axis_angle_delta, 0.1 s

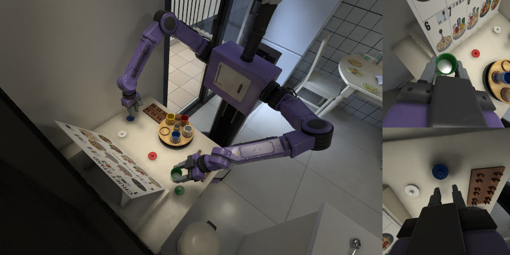R 530 -328 80, -3 4 -100, -98 -19 2, 30. L 635 146 178, 51 -48 -71, -69 -72 0, 48. Base. Camera 874 325 885, -51 -35 -79, -69 71 14

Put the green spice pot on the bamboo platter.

right position: 1.7 -2.5 -2.6; rotation: -0.46 -0.34 -0.82 4.5
left position: -5.2 -7.7 0.3; rotation: -0.02 0.00 -1.00 20.8; gripper: 3.8
base: 0.0 0.0 0.0
